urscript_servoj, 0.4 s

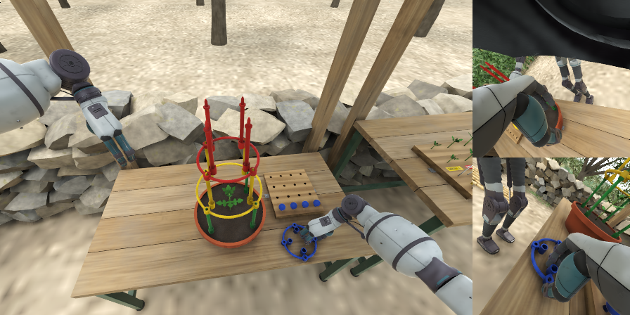R joints 26 46 -37 80 88 -70 -95, 498 -328 22, 0 1 -100, -15 99 1, 39, tips 22 26 153, 34 85 155, 9 86 154. L joints 91 69 -80 96 124 -96 -97, 546 393 482, -2 -1 -100, 60 80 -2, 56, tips 22 -19 153, 33 -96 154, 9 -96 154. Torso joints 548. Head 3 46. Camera 136 4 908, 70 4 -72, 5 -100 0
servoj([0.4622, 0.7969, -0.6419, 1.3906, 1.5441, -1.2208, -1.6626]) # right
rq_move(171) # right
set_thumb([0.022, 0.026, 0.153]) # right
set_index([0.034, 0.085, 0.155]) # right
set_middle([0.009, 0.086, 0.154]) # right
servoj([1.5820, 1.1979, -1.4044, 1.6746, 2.1581, -1.6751, -1.7015]) # left
rq_move(134) # left
set_thumb([0.022, -0.019, 0.153]) # left
set_index([0.033, -0.096, 0.154]) # left
set_middle([0.009, -0.096, 0.154]) # left
set_torso([0.548])
set_head([0.0509, 0.8005])

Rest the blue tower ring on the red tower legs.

servoj([0.4586, 0.8227, -0.6316, 1.4424, 1.5497, -1.2320, -1.6263]) # right
rq_move(206) # right
set_thumb([0.023, 0.049, 0.148]) # right
set_index([0.032, 0.073, 0.152]) # right
set_middle([0.009, 0.076, 0.151]) # right
servoj([1.5819, 1.1985, -1.4044, 1.6754, 2.1582, -1.6748, -1.7014]) # left
rq_move(135) # left
set_thumb([0.022, -0.020, 0.153]) # left
set_index([0.033, -0.096, 0.155]) # left
